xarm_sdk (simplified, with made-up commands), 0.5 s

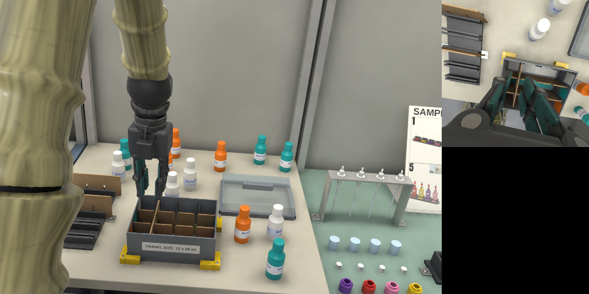R 553 -470 131, 1 0 -100, -47 -88 0, 26. Camera -192 -316 639, 81 -34 -47, -35 -93 7
arm.set_servo_cartesian([553.4, -470.1, 130.7, -180.0, -0.4, -28.1])
arm.set_gripper_position(197)

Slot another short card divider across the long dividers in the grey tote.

arm.set_servo_cartesian([573.3, -444.4, 130.8, -180.0, -0.3, -49.5])
